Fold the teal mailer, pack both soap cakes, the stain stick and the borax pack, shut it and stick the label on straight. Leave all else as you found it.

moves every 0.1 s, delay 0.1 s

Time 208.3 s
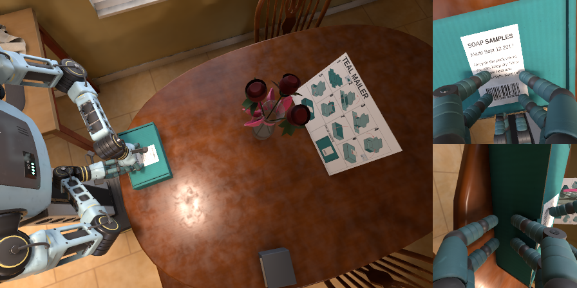C575 R403763293576559528555419521016t518484631i519516631m481516631r481484631e413702230 L421749299512599501515500401037t519526631i519474631m481474632r481528632e372696361

L550493540m500500499r500498499e517485511
L556502536e521486504
L543509523r500498500
Ri500501500 L523511511
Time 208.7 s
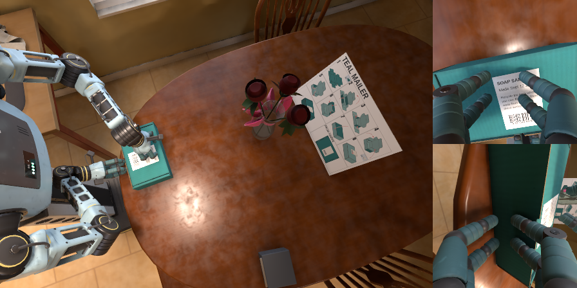C575 R403763293576559528555419521016t518484631i519515631m481515631r481484631e413702230 L437747311511599503514501401037t519526631i519474631m481474631r481527631e377692365

Rm500501500 L506512503
L498512500
L490509496
L481508493
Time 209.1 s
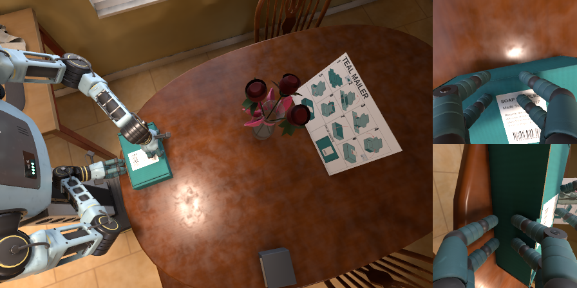C575 R403763293576559528555419521016t518484631i519516631m481516631r481484631e413702230 L441750313512599503514501401037t519526631i519474631m481474631r481525631e379691364

L474508491
L470508490r500503501
L469508489r500504502
L469508489r500505502e487505503
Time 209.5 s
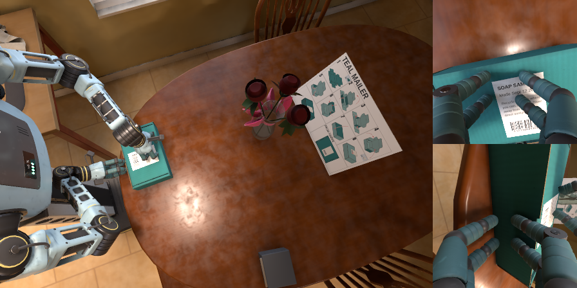C575 R403763293576559528555419521016t518484631i519516631m481516631r481484631e413702230 L434750310512599503514501401037t519526631i519474631m481474631r481523630e376693364

L469508489r500506502
L469508489r500507503
L469508489m500499501r500508503
L470508490r500509503
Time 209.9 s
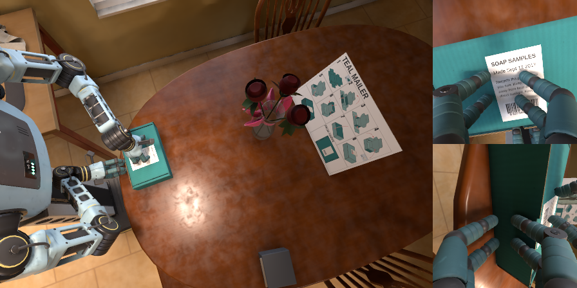C575 R403763293576559528555419521016t518484631i519516631m481516631r481484631e413702230 L425750307512599503514501401037t519526631i519474631m481474631r481522630e372694365

L478508493r500510503
Lr500510503
Lm500499501r500511503
hold
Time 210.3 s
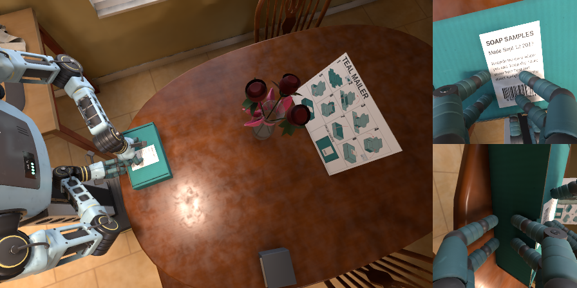C575 R403763293576559528555419521016t518484631i519516631m481516631r481484631e413702230 L419750305512599502515501401037t519526631i519474631m481474631r481524630e369695365

Lr500511503
hold
hold
L498508500
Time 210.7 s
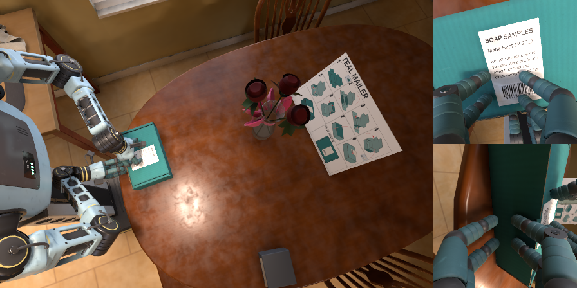C575 R403763293576559528555419521016t518484631i519516631m481516631r481484631e413702230 L419750304511599502514500401037t519526631i519474631m481474631r481529631e368695365

R500499499 Lr500506502
Lr500504502
Lr500503502
R500500499 Lr500502502
hold
Lr500501502
Lr500500502
R500493488499500503500t500488500i500512500m500512500r500488500e503500483 L499501500t500512500i500488500m500486500r500514501
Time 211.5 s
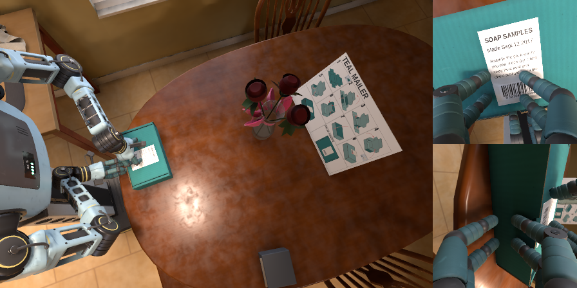C575 R403763293576559528555419521017t518484631i519516631m481516631r481484631e414702230 L419750304511599501514500401037t519526631i519474631m481474631r481529631e368695366

R501480467497500507500t500476500i500524500m500524500r500476500e507497454 L499489501t500522500i500478500m500473500r500527500
R507465450494500514500t500470500i500532500m500530500r500470500e520488433 L499476502502501499500m500470498r500530498
R518454442492500521500t500479500i500531498m500529499e533473425 L499464503502503499500m500485499r500519498
R530454446490498525500i500524498m500517499e544459429 L498462508501507500500m500498499r500501498
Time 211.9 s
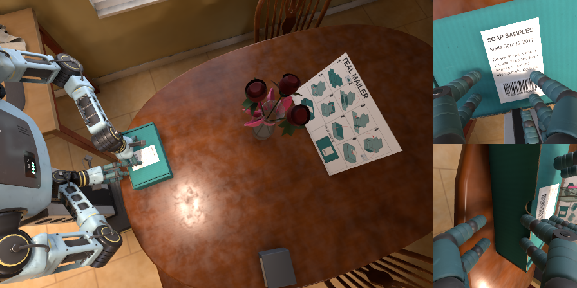C575 R403758285571566526561425524055t518463631i519533632m481534632r481466632e416701219 L418748305512599502514501401071t519544632i519458632m481453632r481549632e369695366

R538461455488494525500i500507499m500506500e545448436 L496466515501511501500m500504500r500494500
R546473469486486521500i500498500r500497500e543442447 L495471521501515502500r500493500
R554485483485478516500e538441459 L494476525501517503500
R560488491486470511500m500499500e533439468 L493480526501518503500
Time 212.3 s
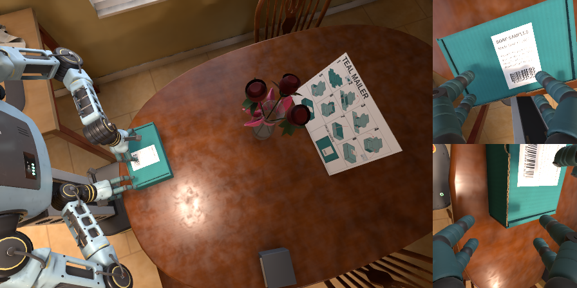C575 R414746269548586520578448537084t518452631i519552630m481549631r481453631e431686197 L418736309512599502504502400080t519548631i519452631m481451631r481550631e370691371

R564484493487466508500 L492482526501518503500
R563475490488465506500 L493483525501518503500
R559466486489464505500 L493484525501519503500
R550459482489464505500 L493484526501519503500
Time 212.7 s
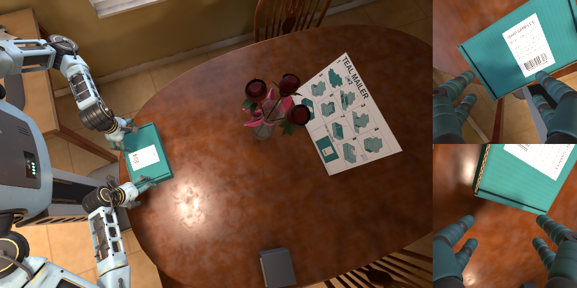C575 R434741265530593519563466570081t518452631i519549631m481548631r481452631e440666186 L416729317509600501483502402080t519548631i519452631m481451631r481548631e368686379

R541454479489464505500 L493484526501519503500
R532453478488464505500 L493484526501518503500
R526455478488463505500 L493484526501518503500
R526461480488463506500 L493484525500518503500e490477520
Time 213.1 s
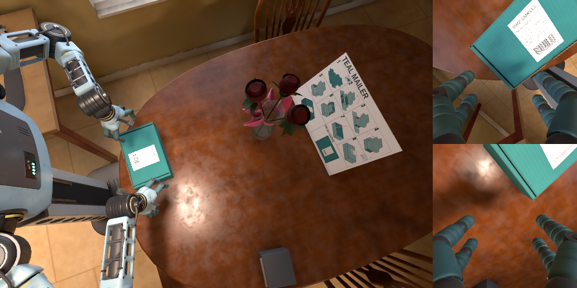C575 R450727259517597517530478593081t518452631i519549631m481548631r481452631e439650177 L414724326506600500461502408080t519548631i519452631m481451631r481548631e365679386

R532468484488463506500 L493484526500518503500
R539473488487463506500 L493484525500519503500
R544475490487463505500 L493484526501519503500
R537480492489469504500 L495486521501515502500
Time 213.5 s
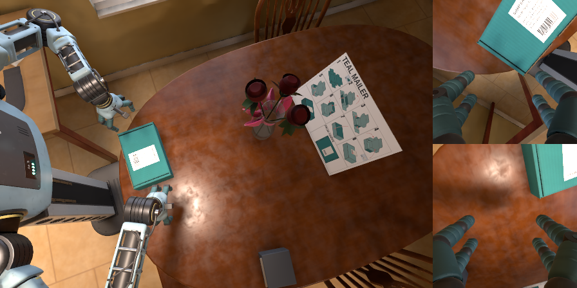C575 R460715253505599509490492599081t518452631i519549631m481548631r481452631e439644176 L411718334503600499443501418080t519548631i519452631m481451631r481548631e361672393

R522487495493481503500 L496491513501509501500
hold
R501498499499498500500 L498499501
hold
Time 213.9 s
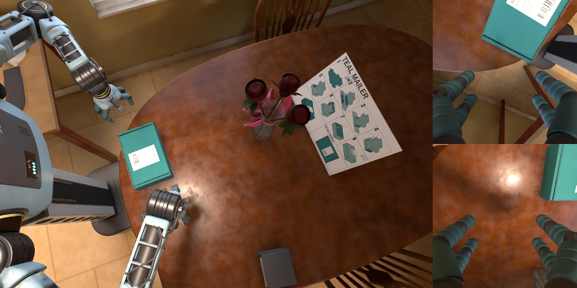C575 R470710251499600500464500593081t518452631i519549631m481548631r481452631e443642180 L410715340501600500432500427080t519548631i519452631m481451631r481548631e358667396

hold
hold
hold
R498500500
hold
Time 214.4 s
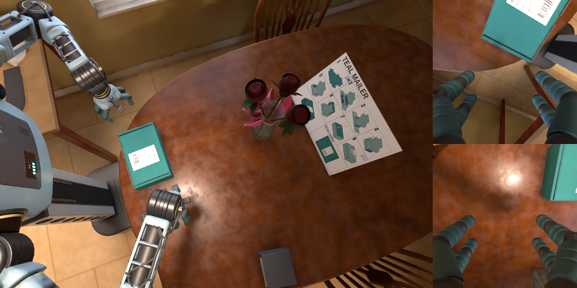C575 R470710251500600500464500593081t518452631i519549631m481548631r481452631e443642180 L410715340501600500432501427080t519548631i519452631m481451631r481548631e358667396

hold
hold
hold
hold
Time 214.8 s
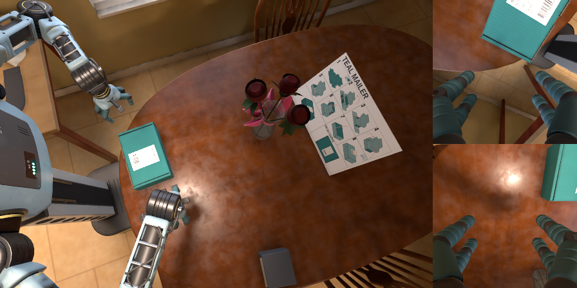C575 R470710251500600500464500593081t518452631i519549631m481548631r481452631e443642180 L410715340501600500432501427080t519548631i519452631m481451631r481548631e358667396

hold
hold
hold
hold
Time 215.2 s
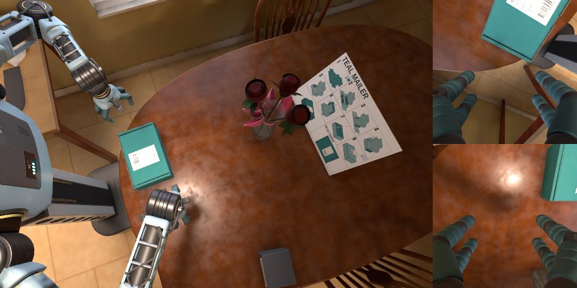C575 R470710251500600500464500593081t518452631i519549631m481548631r481452631e443642180 L410715340501600500432501427080t519548631i519452631m481451631r481548631e358667396

done
